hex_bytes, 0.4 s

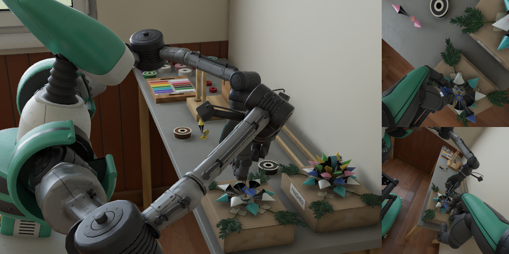R 94 520 921, -9 99 6, 1 -6 100, 13, tips 17 27 106, 17 66 108, 6 44 74, -10 40 66, -22 39 59. L 127 652 1162, -4 63 -78, 14 -77 -63, 9, tips 15 -35 125, 24 -58 126, 6 -58 125, -9 -40 64, -21 -39 57. Base. Camera 774, 0 42 91, 100 0 0

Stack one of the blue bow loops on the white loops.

800800800800800800DDE80080080080080080080080080080080080080080080080A7DA81E800800800F3A800800800800800800800800800800800800800800800800800800
